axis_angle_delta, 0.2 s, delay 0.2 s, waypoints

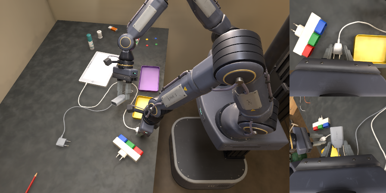R 527 28 870, 9 64 -76, 72 -57 -40, 39. L 455 152 796, 34 -8 -94, -22 -97 0, 34. Camera 439 549 1561, 0 -60 -80, -100 1 0

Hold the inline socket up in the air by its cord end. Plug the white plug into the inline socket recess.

right position: -0.1 0.1 0.5; rotation: 0.88 0.47 -0.05 4.9; gripper: 0.0
left position: 0.1 0.0 2.2; rotation: 0.37 -0.55 0.75 0.1; gripper: 0.0
